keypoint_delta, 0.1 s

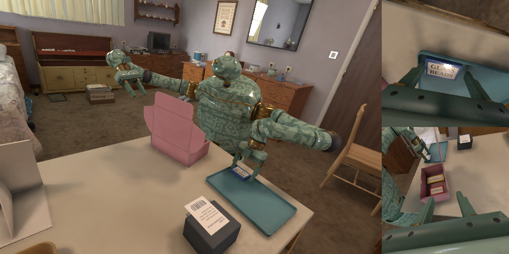R -205 310 903, 63 61 -48, -61 0 -79, 50. L 292 525 679, -22 96 -18, 63 0 -77, 89. Base. Camera 550, 6 45 89, 99 -13 0

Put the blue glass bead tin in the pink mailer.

R500500500 L502504498496499505504499495 B500500500
